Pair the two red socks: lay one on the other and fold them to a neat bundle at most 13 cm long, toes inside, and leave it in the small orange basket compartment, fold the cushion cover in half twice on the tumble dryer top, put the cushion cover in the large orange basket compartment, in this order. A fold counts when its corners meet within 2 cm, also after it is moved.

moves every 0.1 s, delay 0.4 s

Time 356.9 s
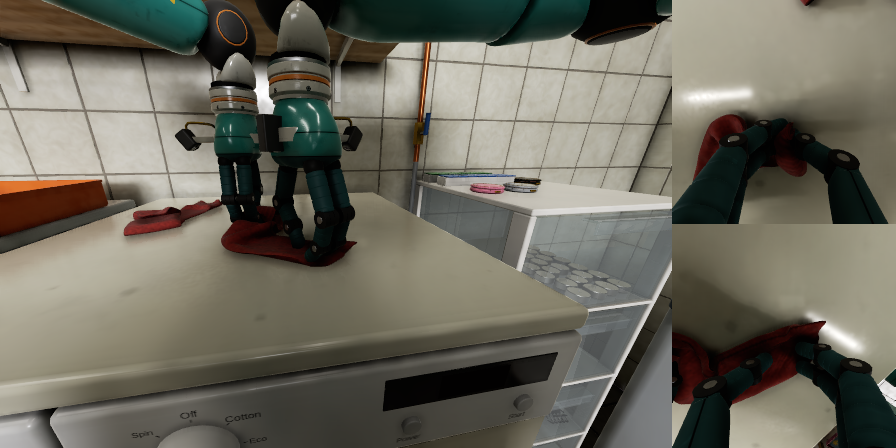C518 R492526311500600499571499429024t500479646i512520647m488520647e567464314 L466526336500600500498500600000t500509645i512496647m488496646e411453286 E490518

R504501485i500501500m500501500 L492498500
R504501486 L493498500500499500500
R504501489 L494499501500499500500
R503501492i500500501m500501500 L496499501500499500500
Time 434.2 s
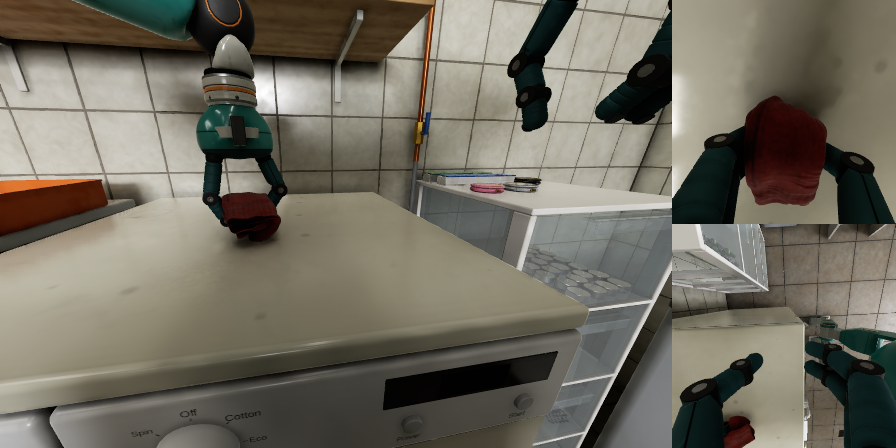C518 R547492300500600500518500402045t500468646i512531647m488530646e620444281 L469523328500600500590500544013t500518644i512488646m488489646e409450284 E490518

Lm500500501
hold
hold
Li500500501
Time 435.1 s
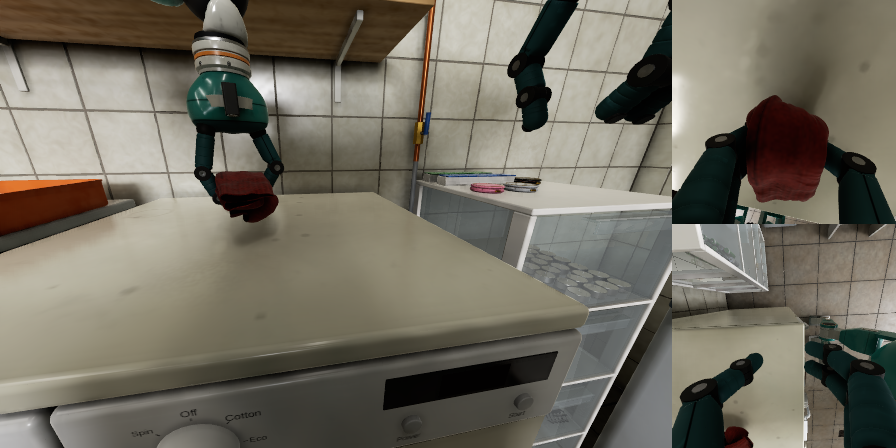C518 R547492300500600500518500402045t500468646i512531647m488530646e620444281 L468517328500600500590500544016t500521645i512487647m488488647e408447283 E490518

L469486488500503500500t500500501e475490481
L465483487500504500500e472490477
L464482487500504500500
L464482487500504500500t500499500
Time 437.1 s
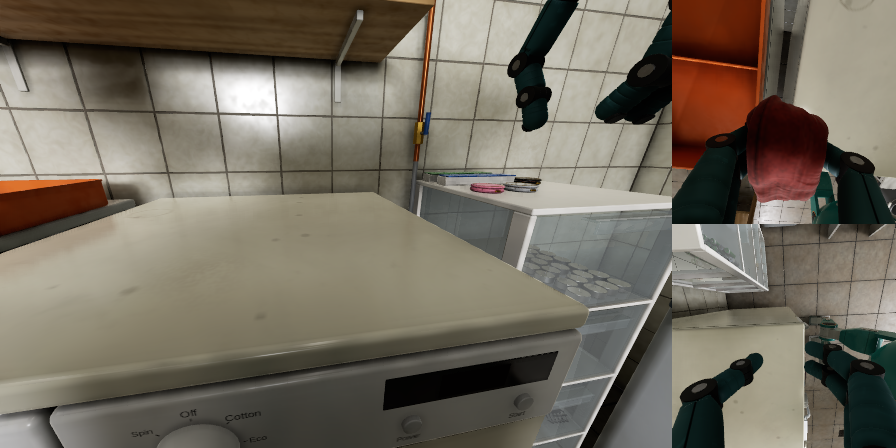C518 R547492300500600500518500402045t500468646i512531647m488530646e620444281 L387499301501600500597499524016t500521646i512488646m488488647e367444228 E490518

L462499488500502500500
L472499491500502501500
L483500495
L492500498
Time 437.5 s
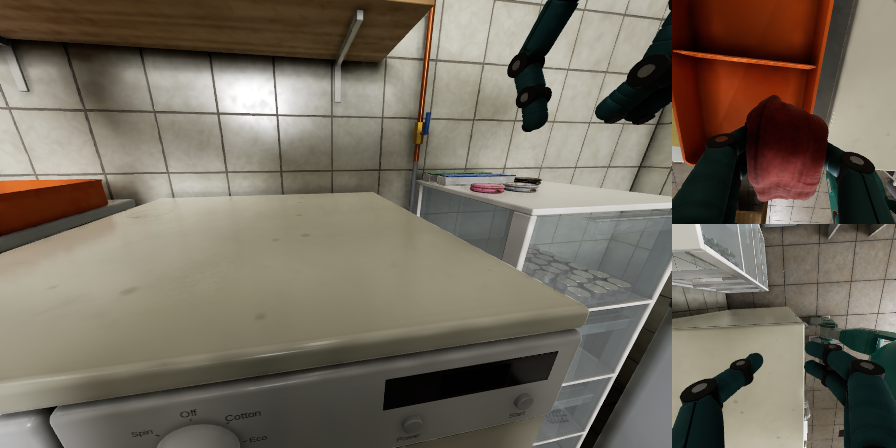C518 R547492300500600500518500402045t500468646i512531647m488530646e620444281 L367499294501600500598499520016t500521646i512488646m488488647e366445219 E490518

hold
hold
hold
hold
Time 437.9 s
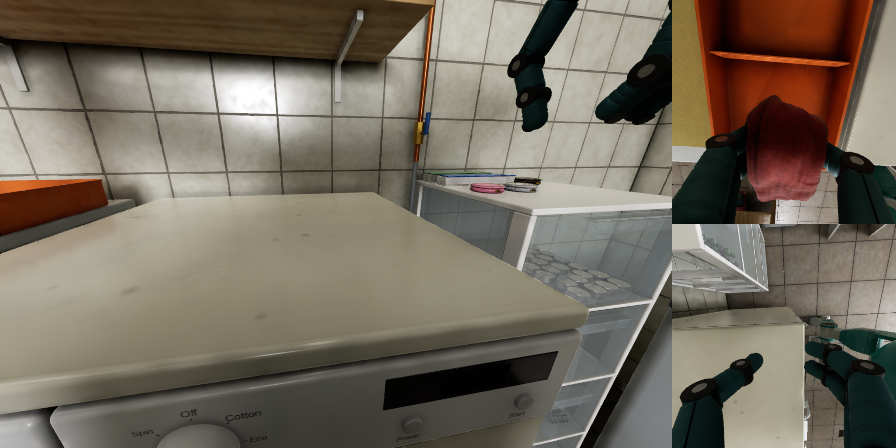C518 R547492300500600500518500402045t500468646i512531647m488530646e620444281 L358499291500600500598500519016t500521646i512488646m488488647e366445216 E490518

hold
L500506499
L498513498
L496521497
L496527498501501500500
L497528498
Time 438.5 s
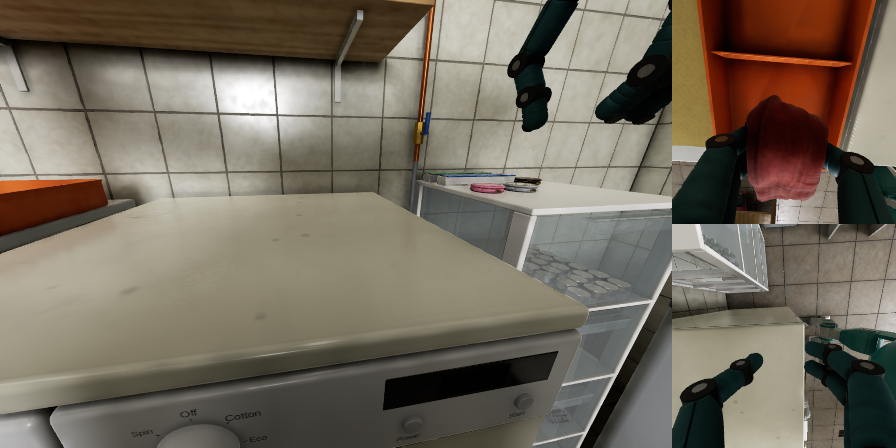C518 R547492300500600500518500402045t500468646i512531647m488530646e620444281 L358499291500600500598500519016t500521646i512488646m488488647e366445216 E490518

L499526498
L500524500
L500523500
L500521500
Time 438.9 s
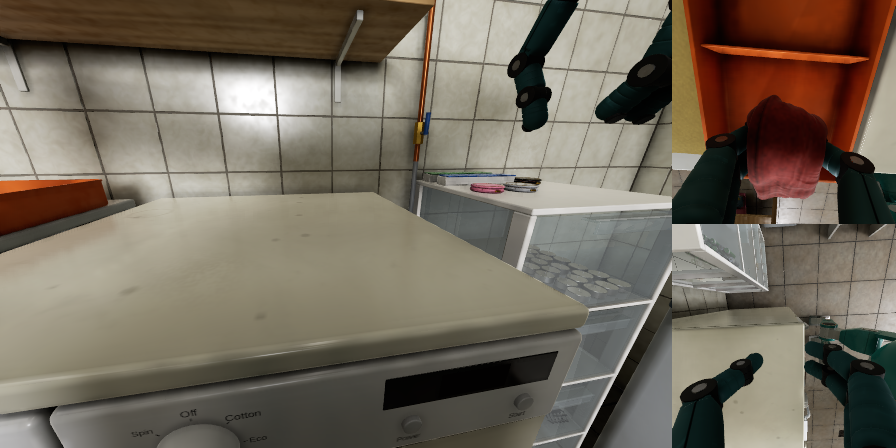C518 R547492300500600500518500402045t500468646i512531647m488530646e620444281 L357509290500600500598500518016t500521646i512488646m488488647e365446215 E490518

L500519500
L500515500
L500509500
L500504500
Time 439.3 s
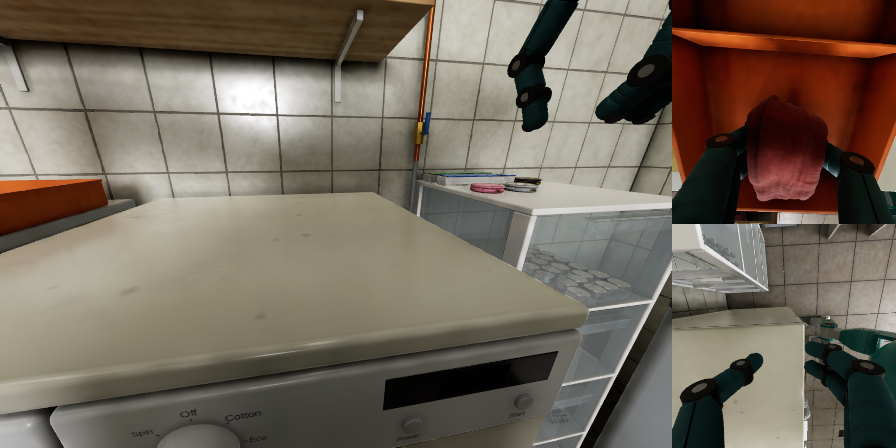C518 R547492300500600500518500402045t500468646i512531647m488530646e620444281 L357520290500600500598500518016t500521646i512488646m488488647e365447216 E490518

L500501500
hold
hold
Lt500503501i500496501m500496501
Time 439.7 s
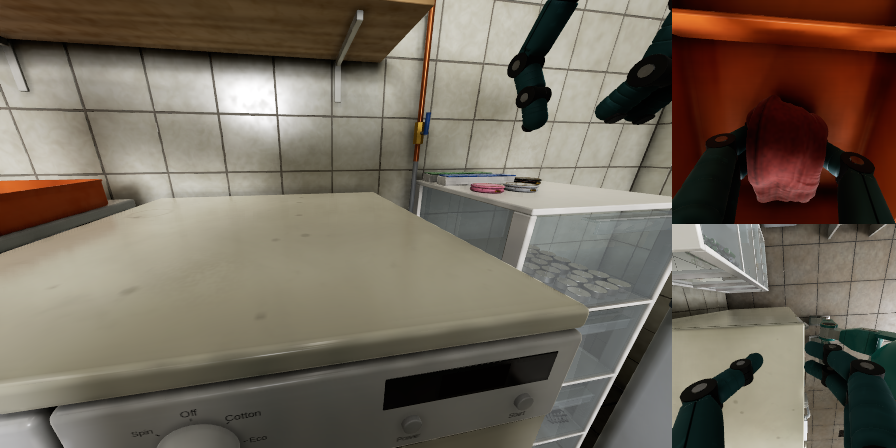C518 R547492300500600500518500402045t500468646i512531647m488530646e620444281 L357525290500600500598500518016t500521646i512488646m488488647e365448217 E490518

Lt500520503i500477504m500476503
Lt500535502i500458503m500455502
Lt500540499i500453499m500452498
Lt500531497i500459495m500456495
Lt500518497i500472493m500467492
Li500491497m500487496
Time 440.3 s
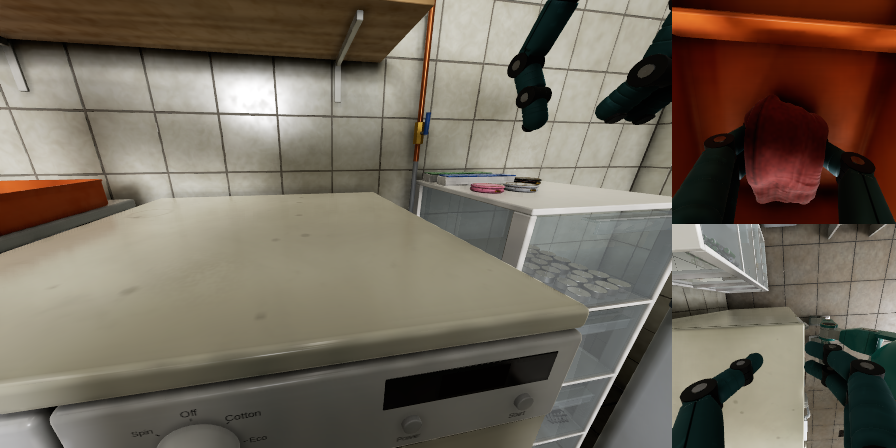C518 R547492300500600500518500402045t500468646i512531647m488530646e620444281 L357525290500600501598500518034t500529648i512477649m488479649e365448217 E490518

Li500500499m500501500
Lt500501500i500504501m500507502
Lt500499500m500506502
hold
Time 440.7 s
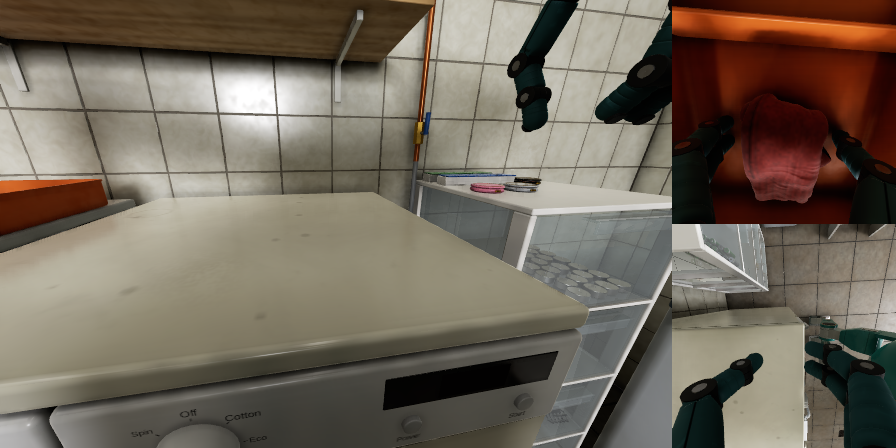C518 R547492300500600500518500402045t500468646i512531647m488530646e620444281 L357526290500600500598500518119t500566646i512431646m488429645e365448217 E490518

hold
hold
hold
L500497500
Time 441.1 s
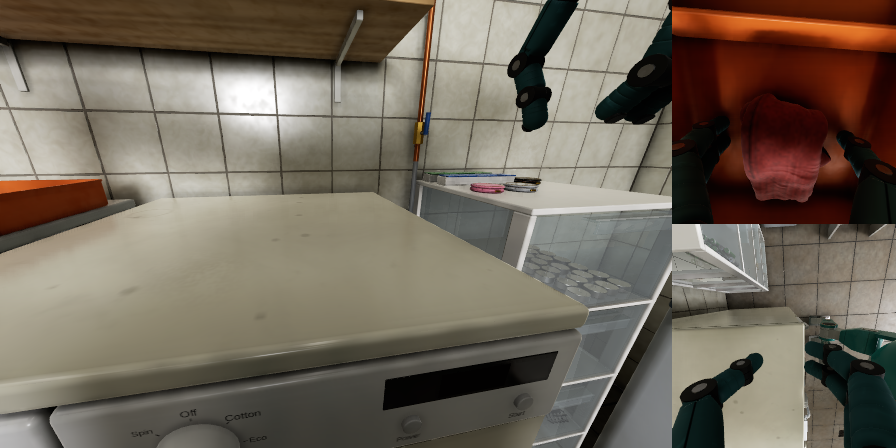C518 R547492300500600500518500402045t500468646i512531647m488530646e620444281 L357526290500600500598500518115t500567646i512434646m488434646e365448217 E490518

L500494500
L500488500
L500481500
L500474500
L501470501
L502468503
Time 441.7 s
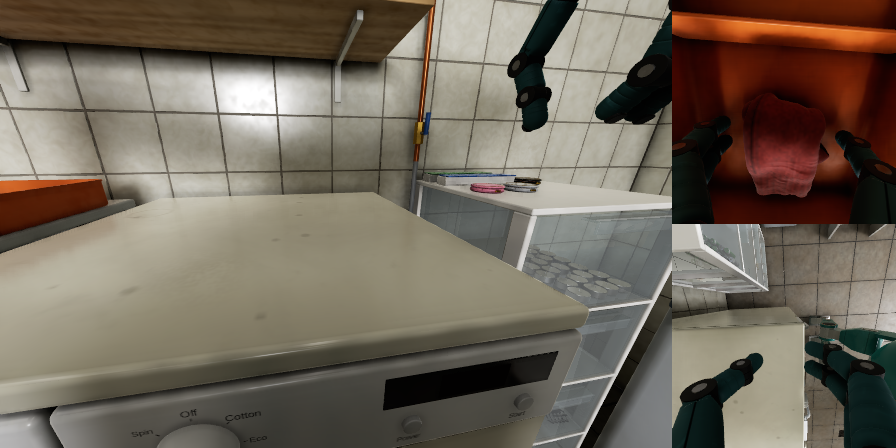C518 R547492300500600500518500402045t500468646i512531647m488530646e620444281 L357523290500600501598500518115t500566646i512434646m488434646e365448216 E490518

L502467504
L502471505
L502480503
L501489502
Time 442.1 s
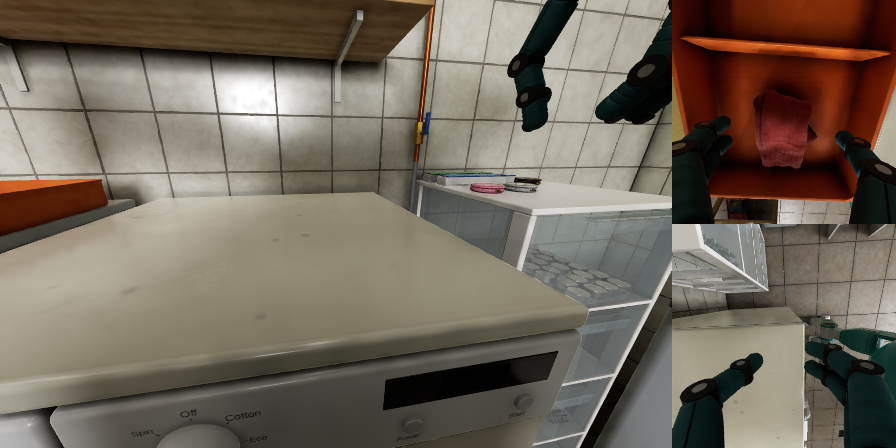C518 R547492300500600500518500402045t500468646i512531647m488530646e620444281 L357510290500600501598500518115t500566646i512434646m488434646e365446215 E490518

hold
hold
L500500500
hold
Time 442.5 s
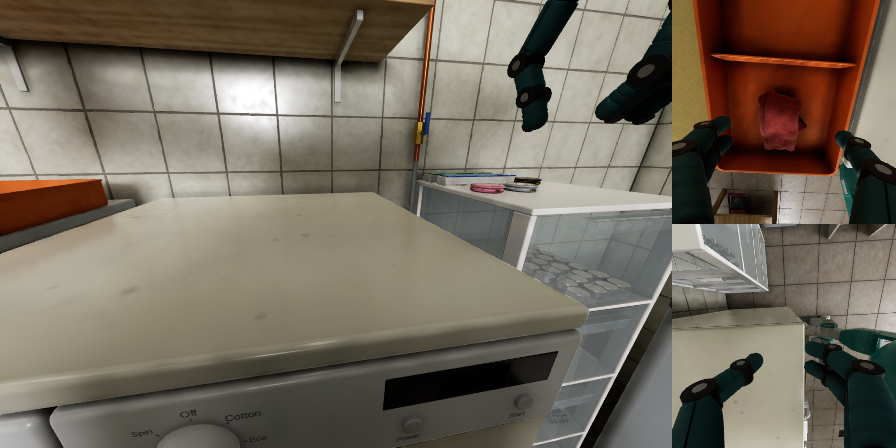C518 R547492300500600500518500402045t500468646i512531647m488530646e620444281 L358500292500600501598500518115t500566646i512434646m488434646e365445216 E490518

R497500502t500492500i500508500m500509500 L503500501500499500500t500493500i500510501m500509501
R492500505t500491500i500509500m500510500 L507500502500496500500t500489500i500513501m500513501
R484501511 L514500505499492500500i500513500m500512500
R474502517 L521499508499488499500t500493500i500511500m500511500
R466503521i500502500 L527499509500485499500t500495500i500511500m500511500
R462503524 L531499510500483500500t500495500i500512500m500511500
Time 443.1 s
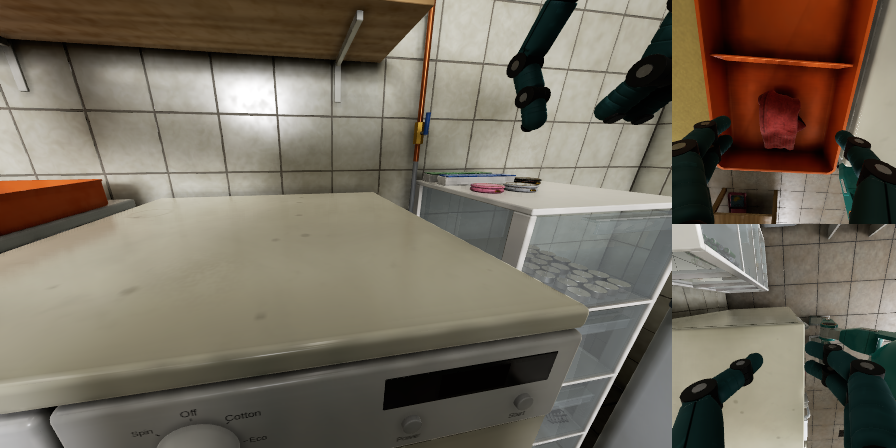C518 R546492300500600500518500402051t500465646i512534647m488534646e618444283 L359500292500600500598500519108t500563646i512439647m488438647e365445217 E490518

R460503525 L532498510500482500500t500493500i500505500m500504500
R460503525e460502525 L532498510500482499500t500492500i500505500m500504500
R460503525e460501521 L532499510500482499500t500491500m500504500e503497514
R460503525e460503519 L532499510499482500500t500501500m500503500
